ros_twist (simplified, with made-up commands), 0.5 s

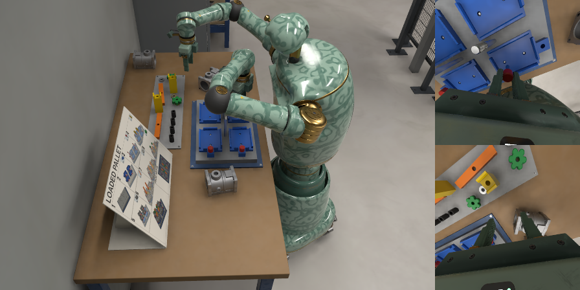R 521 -306 148, 0 -1 -100, -28 -96 1, 54. L 301 -75 111, 0 0 -100, -64 -77 0, 20. Base. Camera 453 1142 1104, -3 -70 -72, -100 4 0

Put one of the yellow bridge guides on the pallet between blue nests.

right_twist: {linear: {x: 0.000, y: 0.000, z: 0.000}, angular: {x: 0.00, y: 0.00, z: 0.00}}
right_gripper: {position: 0.054}
left_twist: {linear: {x: 0.000, y: 0.001, z: -0.001}, angular: {x: 0.00, y: 0.00, z: 0.00}}
left_gripper: {position: 0.000}
cmd_vel: {linear: {x: -0.021, y: -0.170}, angular: {z: 0.315}}
